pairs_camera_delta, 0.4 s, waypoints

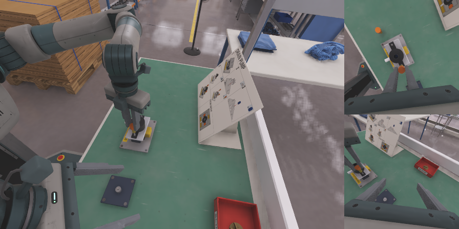R -112 183 365, 57 25 78, 46 69 -56, 110. L -144 38 567, -8 65 75, 90 38 -23, 24. Base. Camera 590, 8 -66 -75

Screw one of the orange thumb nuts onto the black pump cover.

R: position x=+0 y=+0 z=+0 | L: position x=-1 y=+5 z=+4 rotation rx=+0.2 ry=-0.1 rz=-0.3 grip=-7 | base forward=+0 left=+0 turn_left=+0.0
